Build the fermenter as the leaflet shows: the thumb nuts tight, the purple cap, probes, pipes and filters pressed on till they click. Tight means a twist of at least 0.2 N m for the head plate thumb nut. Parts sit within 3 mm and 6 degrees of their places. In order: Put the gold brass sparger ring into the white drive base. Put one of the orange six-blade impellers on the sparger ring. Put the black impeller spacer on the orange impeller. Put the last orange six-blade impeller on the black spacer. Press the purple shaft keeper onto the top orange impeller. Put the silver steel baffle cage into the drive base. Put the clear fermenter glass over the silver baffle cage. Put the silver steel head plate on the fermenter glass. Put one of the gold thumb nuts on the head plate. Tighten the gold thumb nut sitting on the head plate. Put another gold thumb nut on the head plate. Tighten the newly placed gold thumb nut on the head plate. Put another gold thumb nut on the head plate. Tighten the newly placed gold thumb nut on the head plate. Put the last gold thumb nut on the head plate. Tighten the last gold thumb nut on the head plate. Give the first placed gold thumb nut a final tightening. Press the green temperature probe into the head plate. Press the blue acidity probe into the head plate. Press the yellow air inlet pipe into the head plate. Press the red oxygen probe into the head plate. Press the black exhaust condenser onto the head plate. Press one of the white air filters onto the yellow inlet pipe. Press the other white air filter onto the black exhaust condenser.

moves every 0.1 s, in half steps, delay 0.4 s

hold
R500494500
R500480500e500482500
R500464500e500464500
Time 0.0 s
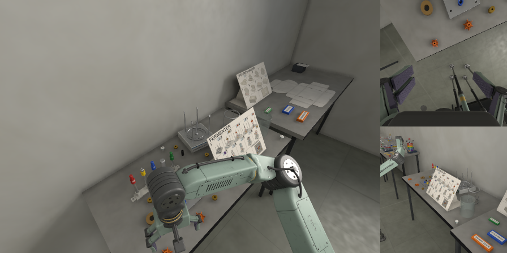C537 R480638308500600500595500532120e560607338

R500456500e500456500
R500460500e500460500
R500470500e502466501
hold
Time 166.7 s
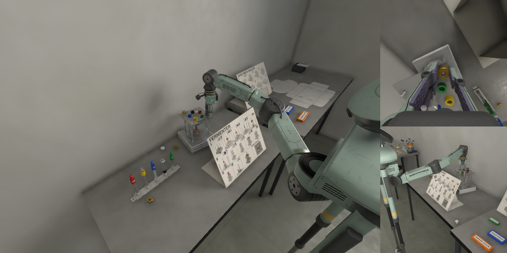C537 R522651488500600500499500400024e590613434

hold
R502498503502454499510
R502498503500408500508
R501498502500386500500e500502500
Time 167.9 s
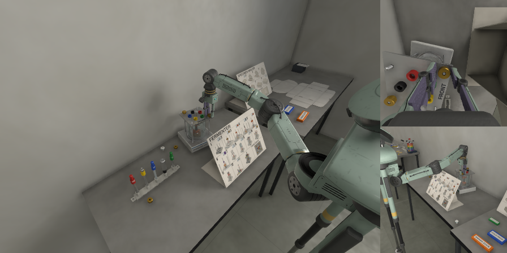C537 R522651489500600500575500433032e590614435

R500500500500386500500e498502501
R500500500500390500500
R500500500500388500500
R500500500500388500500e498502501
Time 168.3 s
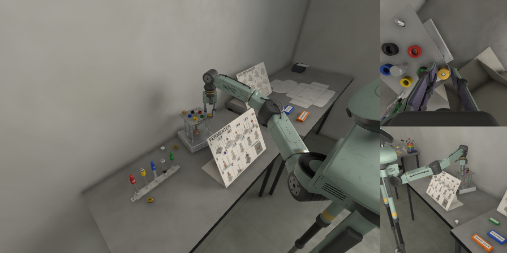C537 R522651489500600500600500509032e590615435

R500500500500388500500
R500500500502386499500
R498500501500388500500e499502498
R500500500500388500500
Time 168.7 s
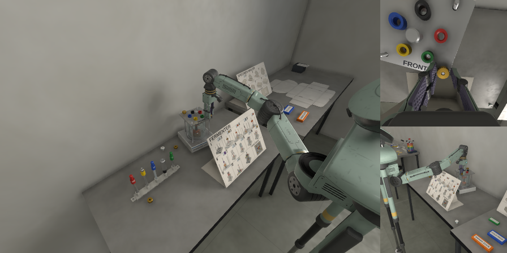C537 R522651489500600500560500580032e590616435

R500500500500390500500
R500502500500388500500e500502500
R500500500500386500500
R500498500500388500500
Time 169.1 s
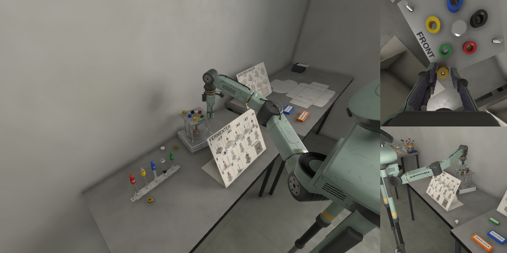C537 R522651489500600500481500598032e590617435

R499500498500386500500e498500501
R500502500500390500500
R500500500500388500500
R500500500500388500500e500500500
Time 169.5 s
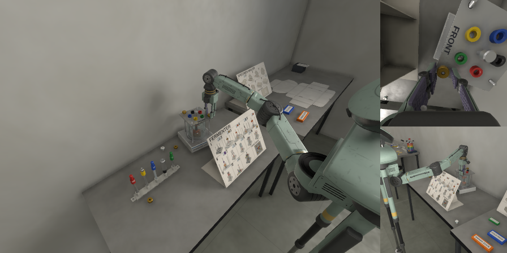C537 R522651489500600500416500554032e590617436

R500500500500404500479
R500498500500478500500
R500500500500560500500
R500500500500600500500e500496500
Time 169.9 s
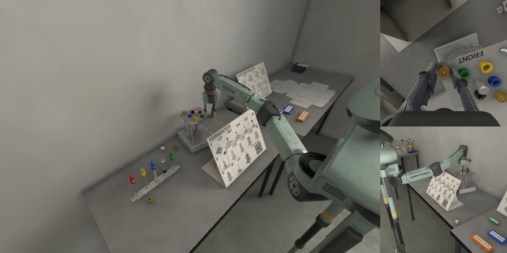C537 R522651489500600500404500473032e589618436

R501500502500608500500
R501500502500608500500
R501500502502610499500e503494498
R501500502502610499500
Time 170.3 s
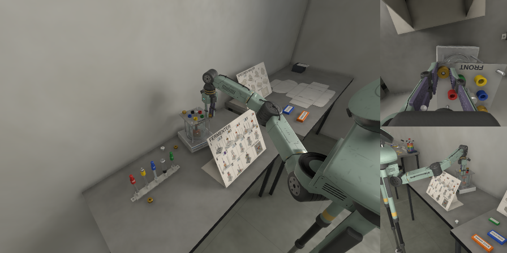C537 R522651488500600500410500456025e589618436

R501500502500610500500
R501500502500610500500e502496499
R500500500500610500500
R500500500500606500500
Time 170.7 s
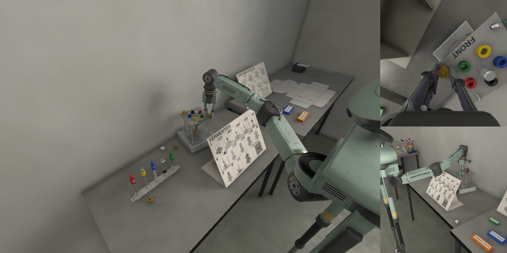C537 R522651488500600500406500533024e590618436

R500500500500608500500e500496500
R498500501500612500500
R498500501500610500500e499492498
R498498501500608500500
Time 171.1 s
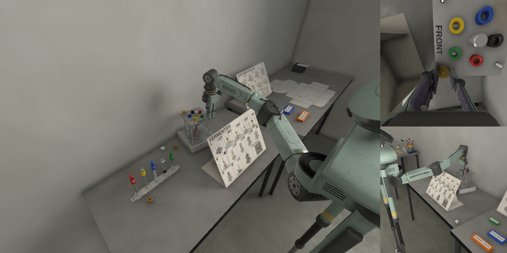C537 R522651488500600500459500591024e590617436

R499498503500608500500
R499498503500612500500e498494497
R499498503500610500500
R499498503500610500500
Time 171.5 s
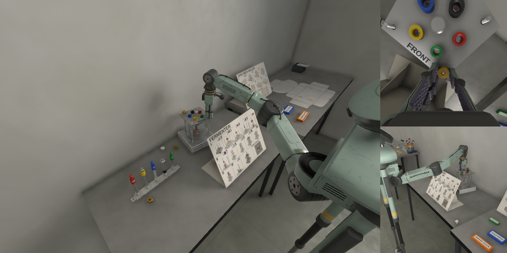C537 R522651488500600500537500593024e590616435

R499498503502610499500e501492497
R499498503503610501500
R499498503502610499500
R499498503502608499500e498490497
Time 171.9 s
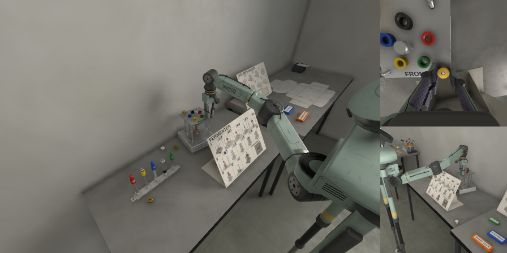C537 R522651488500600500592500539024e590616435

R499498503502610499500
R501498504502608499500
R501498504502610499500e498490497
R501498504502610499500
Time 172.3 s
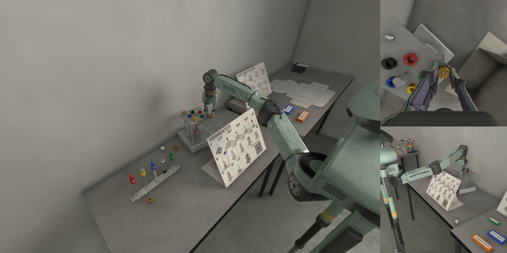C537 R522651488500600499592500461024e590615435

R501498504500602500500
R501498504500564500500
R502498503500526500500
hold
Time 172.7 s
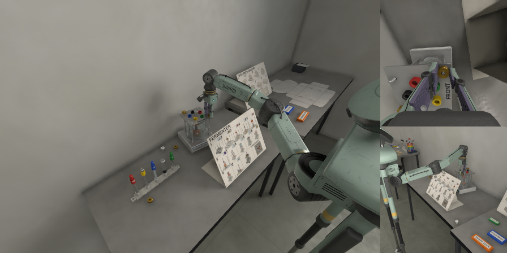C537 R522651488500600500535500406024e591614435

hold
R502498503502460499510e499494498
R502498503502420499508
R502498503500402500500
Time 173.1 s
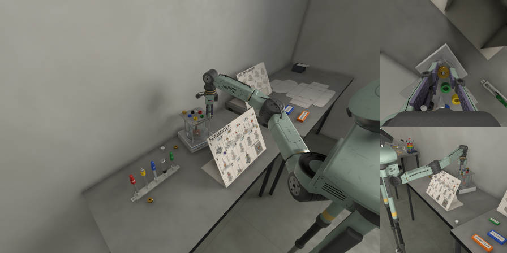C537 R522651488500600500487500401024e591613435

R501500502500400500500e499504503
R497500499500404500500
R499500498500402500500
R500500500500402500500e498502501
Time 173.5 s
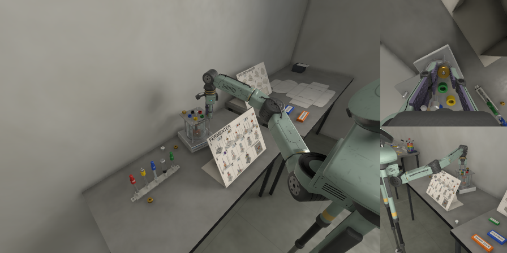C537 R522651488500600501514501401029e591613434

R500500500500402500500
R500500500500402500500
R500502500500402500500e498502501
R500500500500404500500
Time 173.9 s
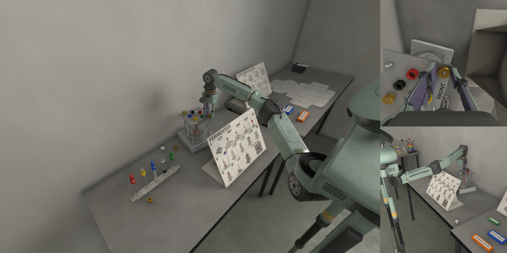C537 R522651489500600500576500435032e590614435

R500498500502414499479
R500500500500476500500
R500502500499544498500e499496498
R500500500500580500500
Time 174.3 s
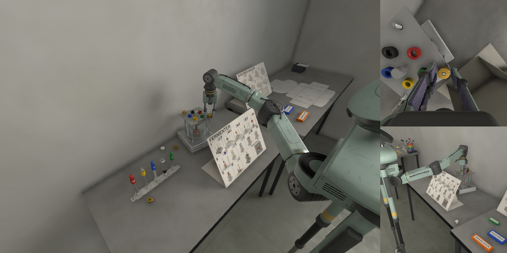C537 R522651489500600500600500501032e590615435

R500500500500586500500
R498500501500588500500e498492497
R498500501500582500500
R499500503503554501500
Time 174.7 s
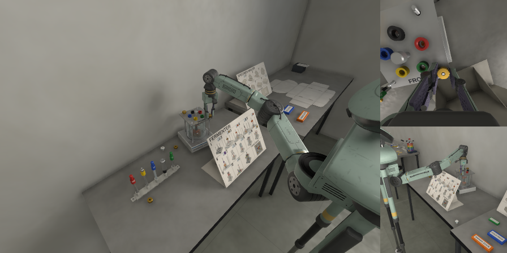C537 R522651489500600500598500520025e590615435

R499500503501520502500
hold
hold
R501500504502546499500
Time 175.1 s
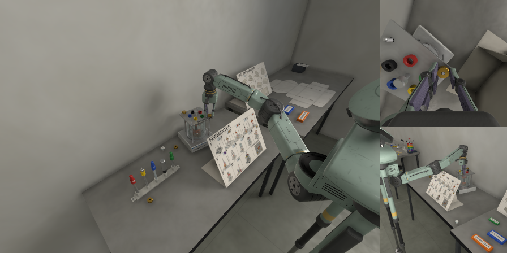C537 R522651488500600499592499460025e590614435

R501500504502584499500
R501500504501564502500
R502500503501526502500
hold
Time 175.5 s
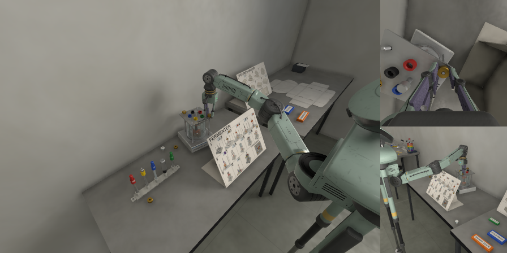C537 R522651488500600500588500453024e590614435

hold
R502500503502504499510
R502500503502504499508
hold
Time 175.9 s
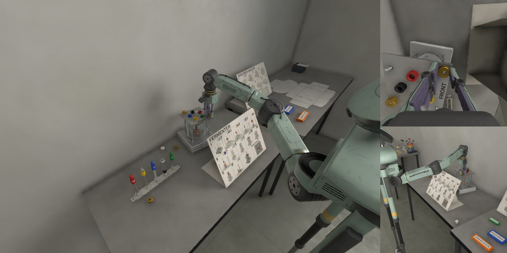C537 R522651488500600500564500423024e590615435

R501500502500500500500
R500498500
R500486500
R496472498500498500500e490480492
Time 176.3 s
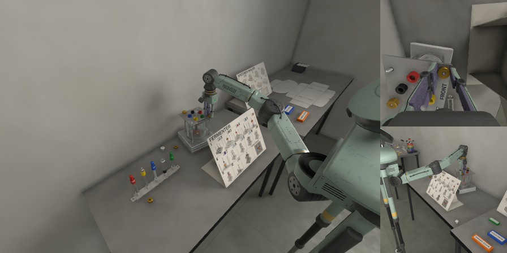C537 R522651488500600500562500422031e590614435

R485454481500490500500
R472444461500480500510
R458454446500468500500
R452472438500462500500
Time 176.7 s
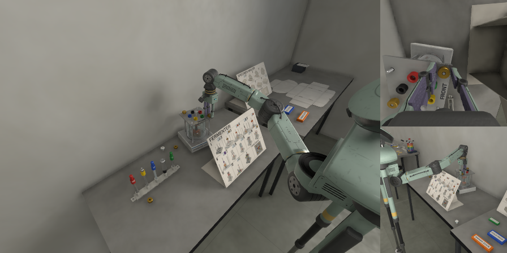C537 R522650489500600500562500422032e590614435

R449486433500462500500e486488493
R447490429500460500500
R448494431500462500500
R448498431500462500500
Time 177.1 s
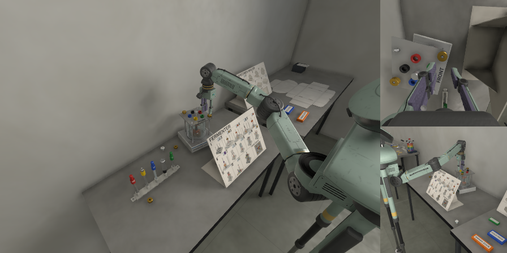C537 R516640481500600500573500432036e586609432

R448500431499460498500e473500491
R445502431497460499500e467498490
R444504429498462501500e467500490
R446506428500462500500
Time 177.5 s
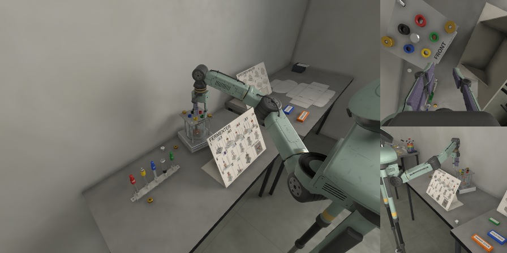C537 R505637467500600501589500455042e583607431

R443506427500460500500
R443508427500460500500
R443512427498460501500e456504483
R443514427498460501500
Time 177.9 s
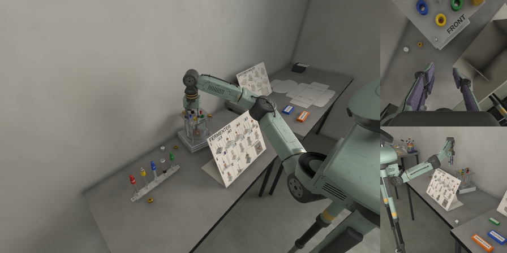C537 R494638452500600500599500483042e576607429

R444518429500462500500
R447524429500462500500
R449530433500462500500e456514481
R449534433498460501500e458514480
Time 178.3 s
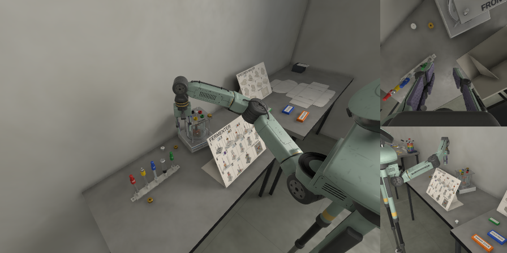C537 R482640436500600500599500512042e566608426

R450540434498460501500
R452544438500460500500
R455546438500462500500
R455550438501462502500
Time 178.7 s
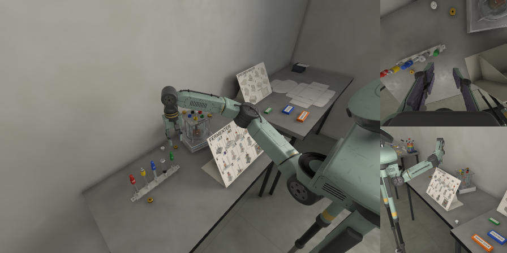C537 R470644421500600500592499540042e556611422

R455554438499460503500e460524476
R456556440500460500500e460524471
R457556442500462500500e459528470
R457558442500462500500e459530467
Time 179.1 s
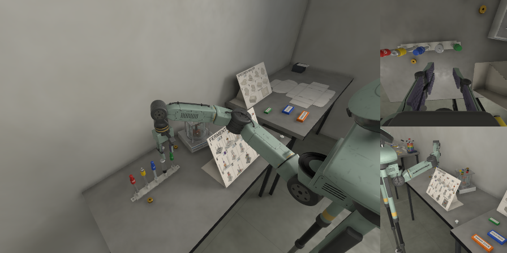C537 R460654407501600500576499565042e546616417

R459562443498460501500e465530468
R459562443498462501500
R460562445501462502500
R463558447501464502500
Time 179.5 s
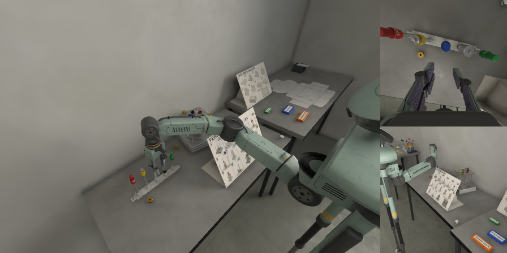C537 R451665394501600500554499584042e537622411

R471546459501472502500
R481534471500480500500
R490518485
hold
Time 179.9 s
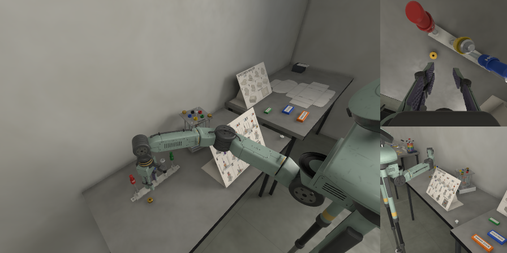C537 R442679382501600500527500596042e529629402

R500498500499500503500
hold
R500500500500500500500
R500500500
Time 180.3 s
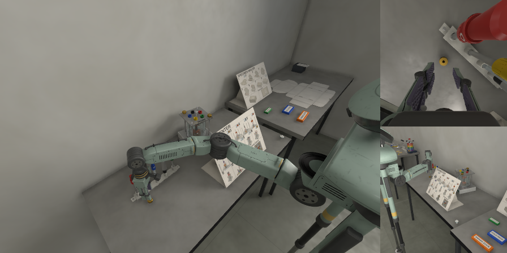C537 R437687375501600500512500599042e524633397

hold
R498506501
R497532502
R497562502e498524501
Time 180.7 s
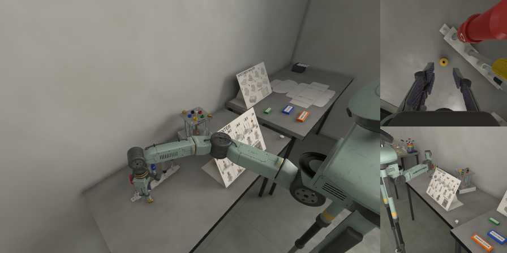C537 R437687375500600500511500599042e525633397

R498576504
R499566503
R500540500
hold
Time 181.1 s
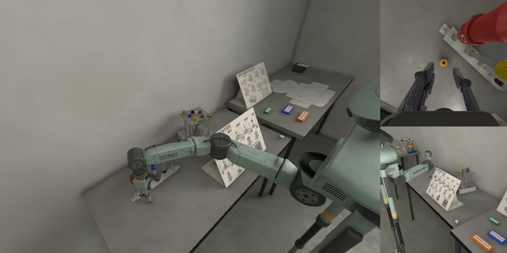C537 R437689376500600500511500599042e524635397

hold
R500500500500500500469
hold
hold
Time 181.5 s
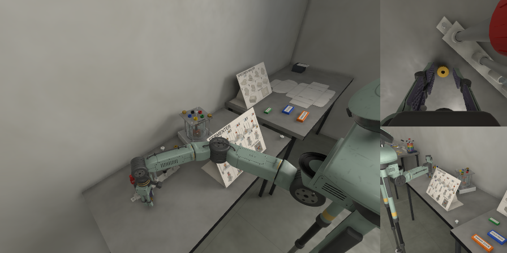C537 R437702376500600500511500599042e524641397

hold
hold
hold
hold
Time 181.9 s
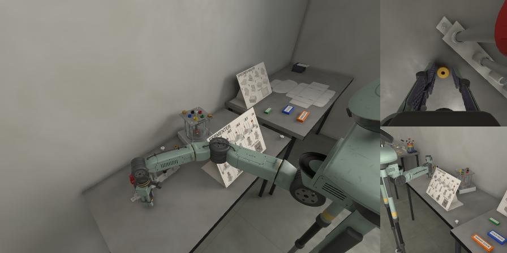C537 R437703376500600500511500599035e524641397

hold
hold
hold
R500488500
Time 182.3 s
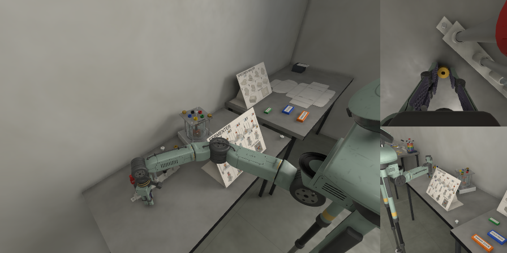C537 R437703376500600500511500599025e524641397

R503472501500498500500
R515446509500490500500
R531422518500480500500e525462534
R547410529500470500500e539452549
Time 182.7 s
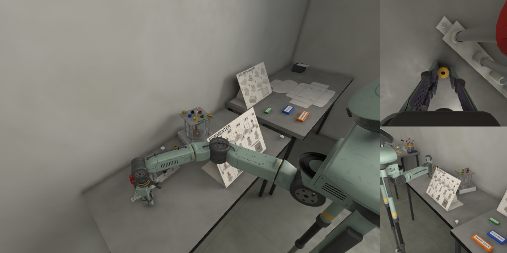C537 R437703376500600500511500599024e524641397

R558412534499464498500e549456554
R565416541499462498500e552458554
R568420546499462498500e555460552
R569424548499462498500e558464548
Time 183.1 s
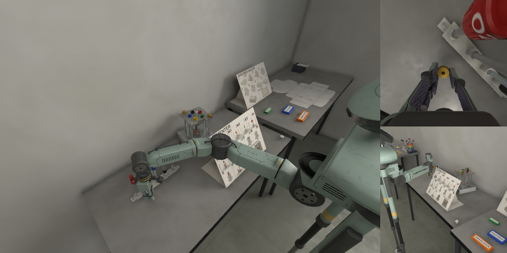C537 R440692378500600500504500600024e527636401

R570424550499462498500e560466545
R573424553499464498500e562464541
R572424556501464497500e569446534
R572424556501464497500e571444528
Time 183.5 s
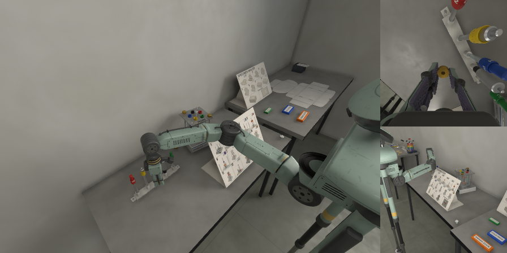C537 R453674386499600500477499597024e539627413

R573424553499462498500e567458526
R570426552499464498500e565470522
R570428552500464500500
R570426552500464500500
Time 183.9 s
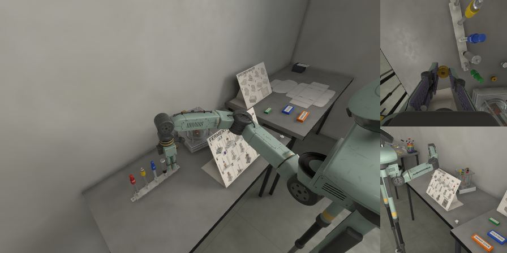C537 R468658397499600500452500588024e553618422

R565432548501468497500e550478511
R549446539501474497500e543468501
R535462528500480500500e538464497
R518482512e521476496
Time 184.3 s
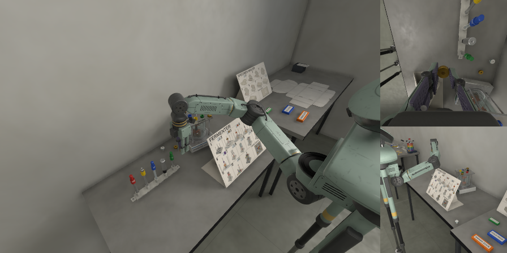C537 R483642408499600500430500572024e567610427

R506494506
hold
hold
B501500500
